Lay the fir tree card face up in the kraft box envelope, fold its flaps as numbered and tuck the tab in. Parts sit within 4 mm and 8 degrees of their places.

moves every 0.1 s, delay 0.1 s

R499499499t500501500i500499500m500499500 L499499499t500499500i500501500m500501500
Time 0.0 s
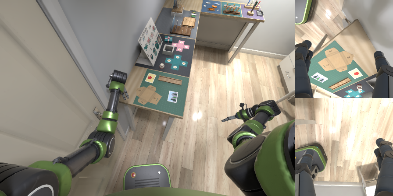C558 R656715344507600507600493494126t500425646i512574647m488574647e603635289 L455688390502600507449495586126t500575645i512426647m488426647e452645286

R494498500t500509500i500491500m500491500 L501500494500497498500t500491500i500509500m500509500
R485497503t500512500i500488500m500488500 L504501486500492495500t500488500i500512500m500512500
R472497507502500499500t500511500i500489500m500489500 L508504475500486491500t500489500i500511500m500511500
R460496510504501498500t500510499i500490499m500490499 L511506464499480487500t500489500i500511500m500511500
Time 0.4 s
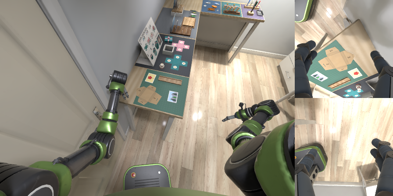C558 R653715345507600507600493494108t500436646i512562647m488562647e600637288 L457689387505600508443497582109t500564646i512438647m488438647e452646283

R448495513508501497500t500511500i500490500m500490500 L514508454499474483500t500489500i500511500m500511500
R439494514510502496500t500506501i500496501m500496501 L516508446499469480500t500489500i500511500m500511500
R432493516513502495500t500502500i500497500m500497500 L517509440499465477500t500489500i500511500m500511500
R428493517515503494500t500504500i500496500m500496500 L517509437499463476500t500498500i500502500m500502500
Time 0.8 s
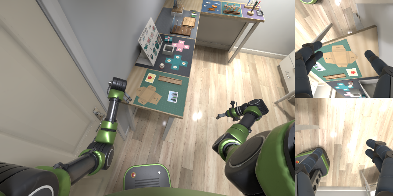C558 R636714350512598515599490492092t500445646i512555647m488555647e585647280 L462692372522597512422511562084t500551646i512450647m488450647e451651271

R426493518517503494500t500514500i500489500m500489500 L516510436498462475500t500489500i500509500m500509500
R425493518518503494500t500501500i500499500m500499500 L516509436498462475500t500500499i500500499m500500499
R425493517518503494500t500497499 L514510436498462475500t500490499i500508499m500508499
R424494516518503493500t500494499 L512510435498461475500t500499500i500501500m500501500
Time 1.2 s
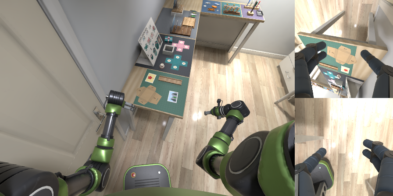C558 R614712356519593532598485486083t500450646i512550647m488550647e567654268 L469694353540589524410534526073t500545645i512455646m488455646e448655252

R424494514518503493500 L510510435498461474500t500501500
R424494512518503493500 L508510434499461474500t500503500
R424493506518503493500 L506510434499461474500i500499500m500499500
R424493500518503494500 L505511433499461475500
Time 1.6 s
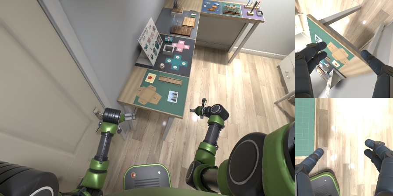C558 R591710361527584547596480480087t500447645i512551647m488551647e556655252 L472698334549576542419558489072t500545645i512456647m488456647e444654228

R428494489518503494500 L504511435498462475500
R434495478518503494500 L503511437498464476500
R445496469516503494500 L502511442499468478500
R455497465515502495500 L501510448499471481500
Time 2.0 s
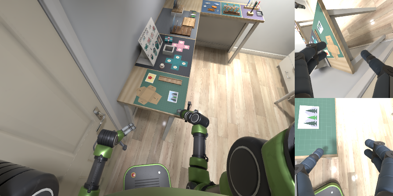C558 R570708357535572560593478472087t500447645i512552647m488551647e554653234 L474701316547564560447575461073t500545645i512456647m488456647e438646205

R466497467512501496500 L500509456499476484500
R475498472510501497500 L500507465499481487500
R483499481507501498500 L500505476499487491500
L500503486
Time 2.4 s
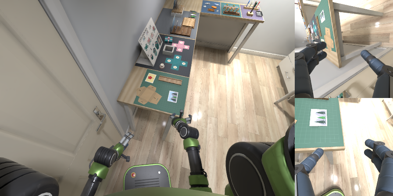C558 R561707348539563568592478468087t500447645i512552647m488552647e558649221 L474703304541558570469581451073t500545645i512456647m488456647e431639193

hold
R499500499
hold
hold
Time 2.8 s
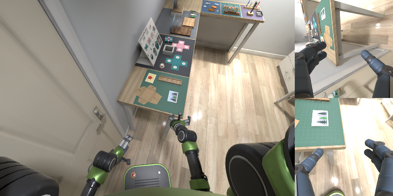C558 R560707347539562569592478467087t500447645i512552647m488552647e559648219 L474704302540558571472582450073t500545645i512456647m488456647e429637192

B501500500
B507500500
B517499499
B528498498
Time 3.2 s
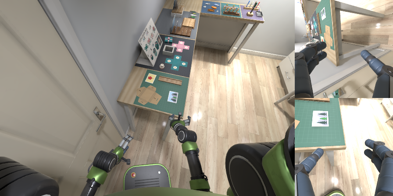C557 R560707348539561569592478467087t500447645i512552647m488552647e559648221 L474703303540557571472582450073t500545645i512456647m488456647e429637194

B539498498
B549498498
B556497497
L500500502500500500500 B560496497
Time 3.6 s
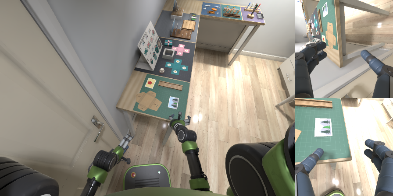C558 R560707347539561569592478467087t500447645i512552647m488552647e559649220 L474704303540558571472582450073t500545645i512456647m488456647e430638193

B562496497
B563497497
B561497496
B557497497
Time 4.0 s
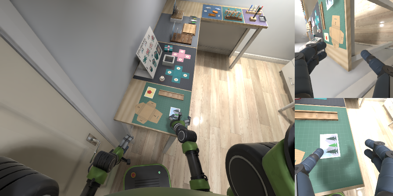C558 R560707347539562569592478467087t500447645i512552647m488552647e559648219 L474704302540557571472582450073t500545645i512456647m488456647e429637192

B551497497
B543498498
B534498498
B523499499
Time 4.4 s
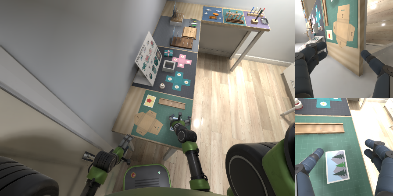C558 R560708346539562568592478467087t500447645i512552647m488552647e559648217 L474704301540558571472582450073t500545645i512456647m488456647e429637190

L500499496 B511499499
hold
hold
hold
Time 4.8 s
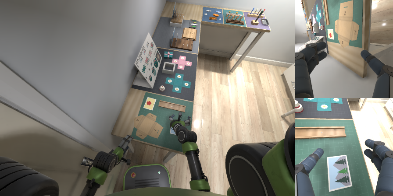C558 R560707347539561569592478467087t500447645i512552647m488552647e559648219 L474704302540557571472582450073t500545645i512456647m488456647e429637192

hold
hold
hold
hold
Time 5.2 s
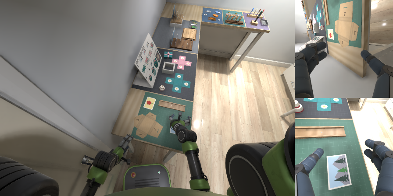C558 R560707347539562569592478467087t500447645i512552647m488552647e559648219 L474704302540557571472582450073t500545645i512456647m488456647e429637192

hold
hold
R499505496493500504500 L503503503499500501500
R497511495484500509500 L505508509497500502500
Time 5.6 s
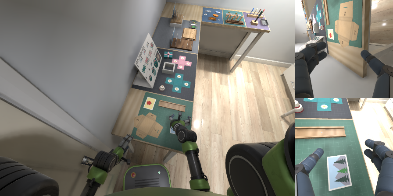C558 R559708346538564567592479468087t500447645i512552647m488552647e559648220 L474704303540558571471582450073t500545645i512456647m488456647e429638193

R495520493474500515500 L509513516495500503500
R494526492467500519500 L511517520493500504500
R494531491462500522500 L513520523492500504500
R495533491461500523500 L514521524492500505500
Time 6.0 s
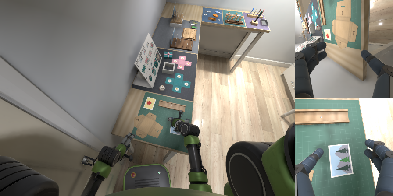C558 R558715343526586545595486473087t500447645i512552647m488552647e556652229 L477709308538563568469578445073t500545645i512456647m488456647e430643201

R497534494462500522500 L515521523492500505500
R499533496465499520500 L514520522492500505500
R500529498473499516500 L512517519493500504500
R501523499481500511500 L509513515494500503500
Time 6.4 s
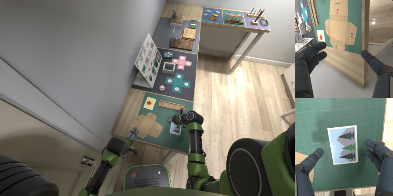C558 R556727341505599509597497477087t500447645i512552647m488552647e556655248 L481715314535570562465571439073t500545645i512456647m488456647e433649213

R500515499 L506508509
R500507499
L501501500
hold
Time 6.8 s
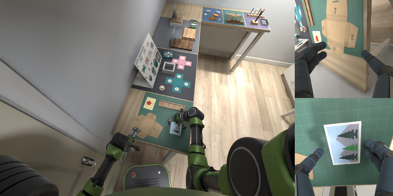C558 R556730340500600500597500477087t500447645i512552647m488552647e557655253 L482717316534573560464568437073t500545645i512456647m488456647e435651217

hold
hold
R500502497
R500504494500499500500
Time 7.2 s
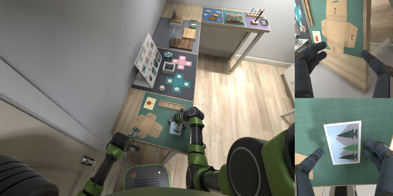C558 R556730341500600500597500477087t500447645i512552647m488552647e557655254 L482718317534573559464568437073t500545645i512456647m488456647e435651217

R500507494
R500509495
R500509497
R500508499
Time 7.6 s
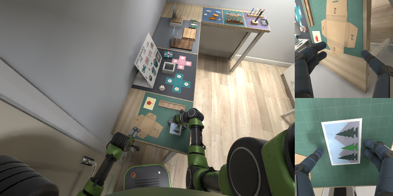C558 R556733339500600500597500478087t500447645i512552647m488552647e557655253 L482717317534573560464568437073t500545645i512456647m488456647e435651217

hold
hold
hold
Ri500500499m500500499
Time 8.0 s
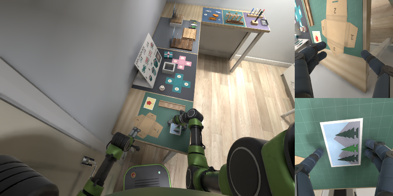C558 R556734340501600500597499477087t500447645i512552647m488552647e557655254 L482718317534573560464568437073t500545645i512456647m488456647e435651217

R500502499
hold
Rt500505500i500495500m500495500
Rt500513500i500487500m500487500
Ri500486501m500486501
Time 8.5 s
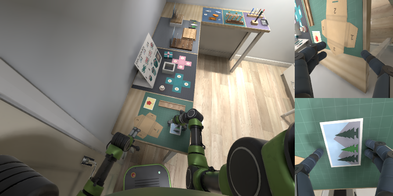C558 R556734339500600500597500477085t500449645i512551646m488551646e557655254 L482718317534573560464568437073t500545645i512456647m488456647e435651217

Rt500513501i500487501m500487501
Rt500512500i500488500m500488500
Rt500512500i500488500m500488500
Rt500512500i500501500m500497500
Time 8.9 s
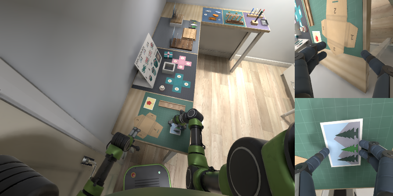C558 R556734340500600500597500477057t500463646i512537647m488537647e557655254 L482718317534573560464568437073t500545645i512456647m488456647e435651217

Rt500503500i500498500
Rt500506498i500495499m500495499
Rt500509498i500492499m500492499
Ri500492499m500492499
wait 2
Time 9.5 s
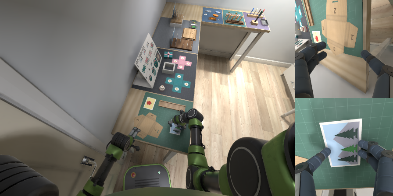C558 R556734340500600500597500477057t500463646i512538646m488538646e557655254 L482717317534573560464568437073t500545645i512456647m488456647e435651217

R500494498
R497485499
R487476500500502500500
R473471501500503500500
R458476502500505500500
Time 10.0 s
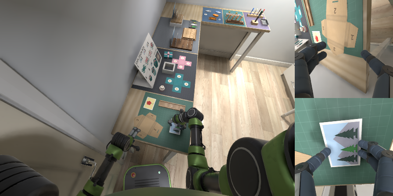C558 R553728339500600500597500476057t500463646i512538647m488538646e556655251 L482717317534573559464568437073t500545645i512456647m488456647e435651217

R447483502500507500500
R440489503500509501500
R437494504500510501500
R436496504501511501500
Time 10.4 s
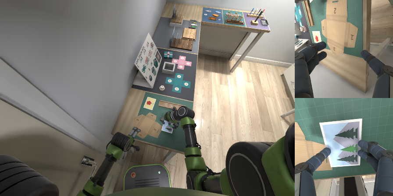C558 R536724341501600500595499468057t500463646i512538647m488538646e557655250 L482717317534573560464568437073t500545645i512456647m488456647e435651217

R436498504501511501500
R436499503501511501500
R437500503501510501500
R441502503500509501500
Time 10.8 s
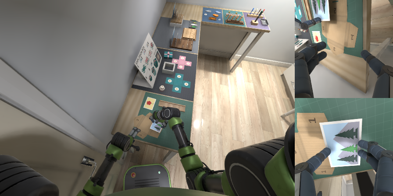C558 R514724342501600500590499456057t500463646i512538647m488538646e558655253 L482717317534573560464568437073t500545645i512456647m488456647e435651217

R448505503500507501500
R461509502500505501500
R475512500
R487510500
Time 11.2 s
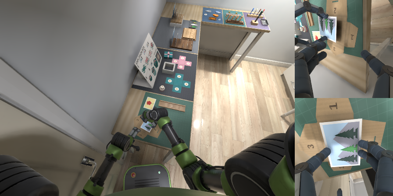C558 R503726343500600500587500451057t500463646i512538647m488538646e556655258 L482718317534573559464568437073t500545645i512456647m488456647e435651217

R495506499
hold
hold
R500500499
hold
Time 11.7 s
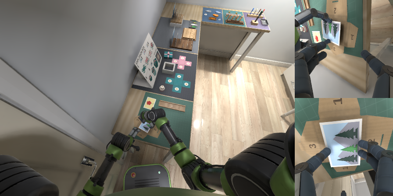C558 R501728343500600500587500451057t500463646i512538647m488538646e555655259 L482718317534573560464568437073t500545645i512456647m488456647e435651217

R500501499
R500506500
R500512500
R500515500
R500514500
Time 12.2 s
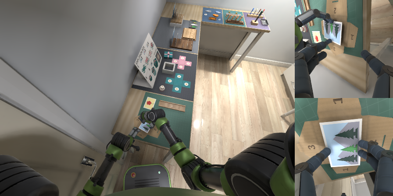C558 R501731343500600500587500451057t500463646i512538647m488538646e555655259 L482718317534573560464568437073t500545645i512456647m488456647e435651217

hold
hold
hold
hold
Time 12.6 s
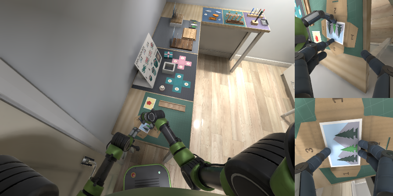C558 R501733343500600500587500451057t500463646i512538647m488538646e554655260 L482718317534573560464568437073t500545645i512456647m488456647e435651217

hold
hold
hold
R500499498
hold
hold
hold
R501500499
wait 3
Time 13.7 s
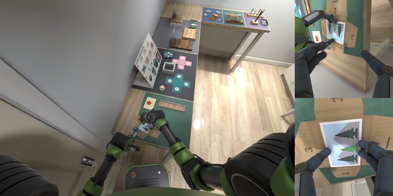C558 R501733343500600500587500451057t500463646i512538647m488538646e554655260 L482718317534573559464568437073t500545645i512456647m488456647e435651217

Rt500505499i500496500m500496500
R500499499t500497500i500502500m500502500
Rt500492500i500506500m500506500
Rt500491500i500507500m500507500
hold
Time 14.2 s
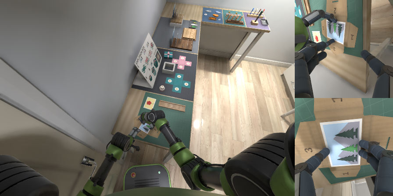C558 R501733343500600500587500451070t500456645i512543647m488543647e554655260 L482718317534573560464568437073t500545645i512456647m488456647e435651217

hold
Rt500499500i500501500m500501500
hold
R500497499
R501494499501500500500
R501490500503497499500
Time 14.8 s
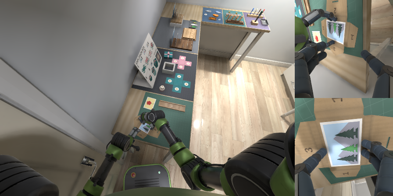C558 R501733343500600500587500451073t500454645i512544647m488544647e555655260 L482718317534573559464568437073t500545645i512456647m488456647e435651217

R502487501506492498500
R503484504511483497500
R505482506516474496500
R507481508522465494500
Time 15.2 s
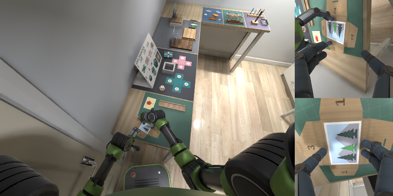C558 R502729344502600507592501460073t500454645i512544647m488544647e556655257 L482718317534573559464568437073t500545645i512456647m488456647e435651217

R510481509527459493500
R513484508530455492500
R516488507531452492500
R517492507531451492500
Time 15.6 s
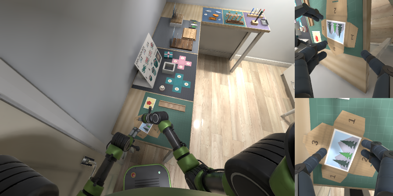C558 R505724347500594535600499503073t500454645i512544647m488544647e559655250 L482718317534573559464568437073t500545645i512456647m488456647e435651217

R515495506532451492500
R513498505532451492500
R511498504532451492500
R510499502532450492500
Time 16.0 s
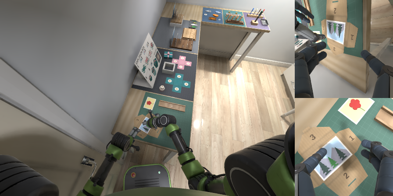C558 R509722350482578559585482550073t500454645i512544647m488544647e560655245 L482717317534573560464568437073t500545645i512456647m488456647e435651217

R508500500532451492500
R505502499529455492500
R502505498526460493500
R499506498522467494500
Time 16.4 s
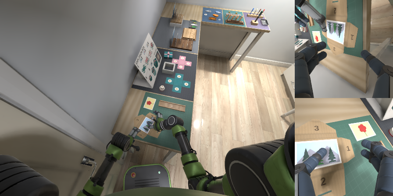C558 R511722351454560566550455574073t500454645i512544647m488544647e558655246 L482717317534573560464568437073t500545645i512456647m488456647e435651217

R497508498517473495500 L501500501
R497508498511482497500 L508504511
R498507499506490498500 L515509521
R499507499 L518518526
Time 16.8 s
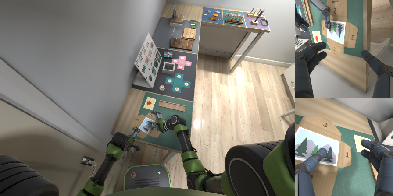C558 R510724350439551561526440576073t500454645i512544647m488544647e558655250 L483718318534573560464568437073t500545645i512456647m488456647e436652220

R500508499 L516525523
R500509499 L510524515
R500510499 L505518507
hold
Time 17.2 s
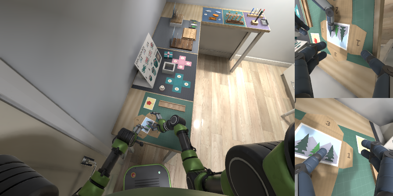C558 R510727350438550560524439575072t500455645i512544647m488544647e557655250 L488725325534573559464568437073t500545645i512456647m488456647e439654227

hold
L500501500
Rt500495500
hold
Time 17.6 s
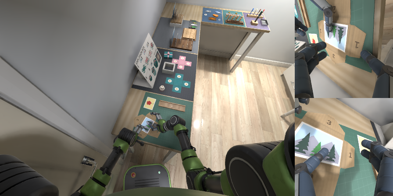C558 R510728350438550560524439576068t500459645i512544647m488544647e558655252 L488727326534573560464568437072t500545645i512456647m488456647e440654228

Rt500493501
R501503500 L501500501t500501500
R501504500t500492501 L502500504t500502500
R500505500t500491500 L504501507
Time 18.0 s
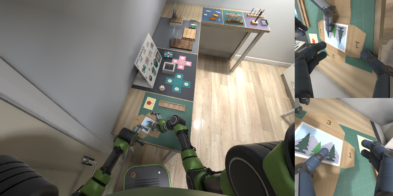C558 R510727351438550560524440576069t500458646i512544647m488544647e557655252 L488727326534573559464568437072t500545645i512456647m488456647e440654229

R500506500 L504501508
Rt500490500 L503501507
R500505500501500499500t500489500 L502498505t500502501
Rt500488500 L501495504
